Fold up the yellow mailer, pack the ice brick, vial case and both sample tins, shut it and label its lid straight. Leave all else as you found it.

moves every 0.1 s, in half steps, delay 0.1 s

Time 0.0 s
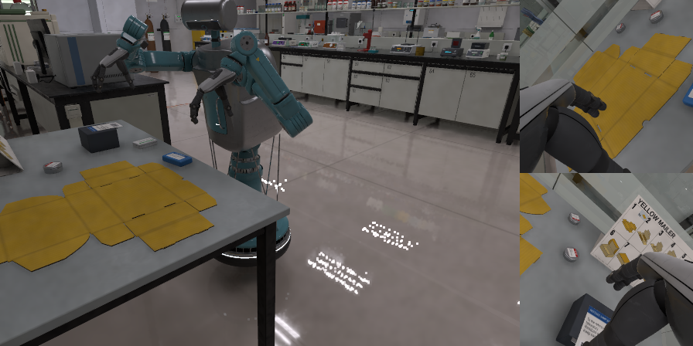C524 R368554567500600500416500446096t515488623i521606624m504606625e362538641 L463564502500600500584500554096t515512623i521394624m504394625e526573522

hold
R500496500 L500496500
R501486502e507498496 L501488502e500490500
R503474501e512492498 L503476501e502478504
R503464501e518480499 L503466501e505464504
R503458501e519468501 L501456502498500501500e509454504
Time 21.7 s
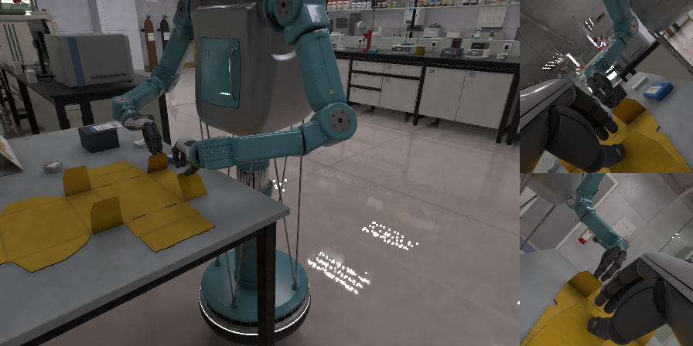C524 R416591503536583457554444437016t515531624i521562626m504562625e404551601 L447590467464583543554556437016t516469624i521438626m504438625e540557450

R470464538505500504500 L530464465495500496500
R480476523 L518476479
L507492492
hold
hold
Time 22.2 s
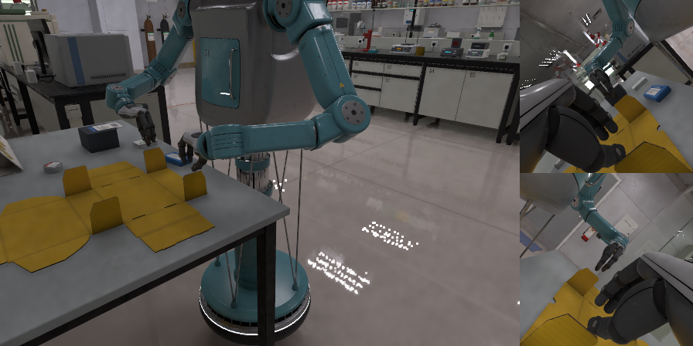C524 R411585509534585459555447436016t515531624i521562626m504562625e401544608 L452585461465585541555553436016t516469624i521438626m504438625e546553445

hold
hold
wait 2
R504502501509504523500t500495500i500505500m500505500 L461500472493502486500t500505501i500495500m500495500
R508504499518508547500 L423502442485504474500
R508502497517510557500 L405500426482504469500
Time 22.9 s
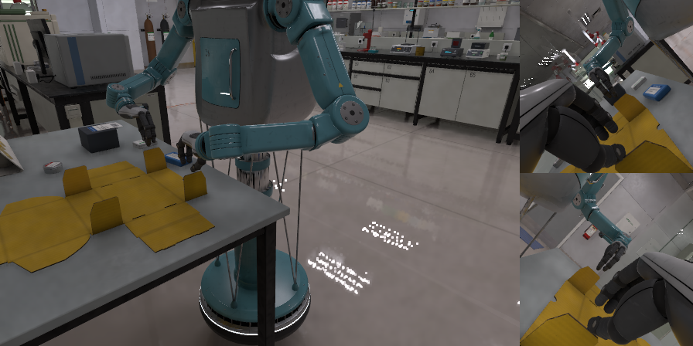C524 R411585509529588461558452434018t515530624i521563626m504563625e400543609 L450585459469586540556551435018t515470624i521437626m504437625e542553443

R510502498516510556500 L408502426483504467500t500501500
R511502499516508556500 L409500427482504469500
R508502499515510553500 L410500430482504469500
R501500498510508535500 L414500434482504472500
R498500499504504514500 L422500441484502473500
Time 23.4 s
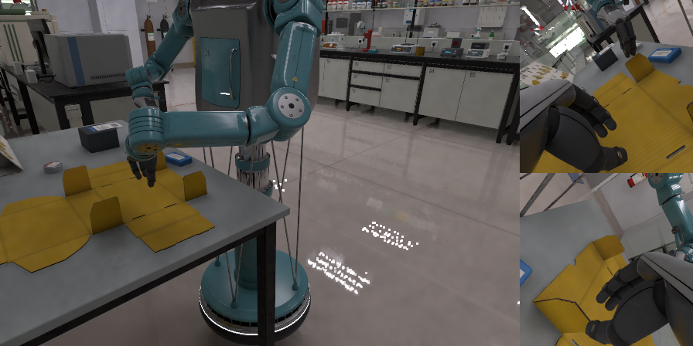C524 R412586509479595475565495425026t515527624i521567626m504567626e398542609 L426586439497596527564522426025t515473625i521433626m504433626e506545431

L438500452486502480500
L456502465489502485500
L464504472492500488500
L474502481492500491500
L488500490
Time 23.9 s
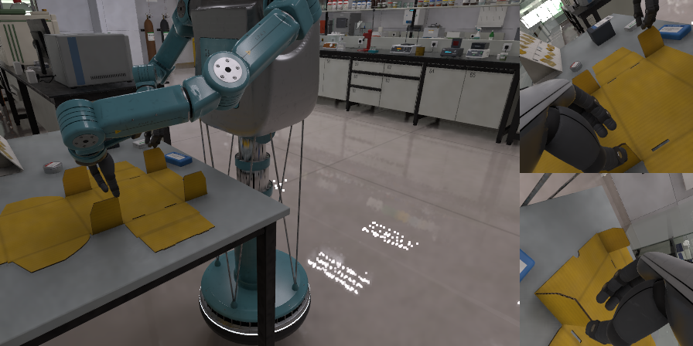C524 R411586509473593477564500423026t515527624i521567626m504567626e399543608 L412586427515597517564503424025t515473625i521433626m504433626e476526433

hold
hold
hold
R494518495 L503520503
R489536491 L508538507
